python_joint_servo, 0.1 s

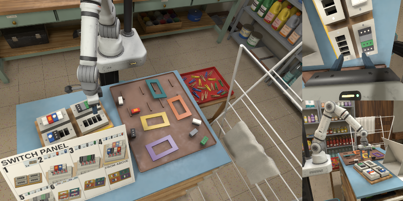R joints 23 22 115 -2 42 69, 489 -185 964, 1 -3 -100, -100 -1 -1, 58. Torso joints 505. Base. Camera 1052 -190 1779, -51 28 -81, 35 93 10
arm.servo_j([0.394, 0.380, 2.015, -0.042, 0.726, 1.200])
arm.gripper.move(0.058)
torso.move(0.505)
base.move(0.000, 0.000, 0.000)

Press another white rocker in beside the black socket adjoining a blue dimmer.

arm.servo_j([0.311, 0.320, 2.119, -0.019, 0.691, 1.319])
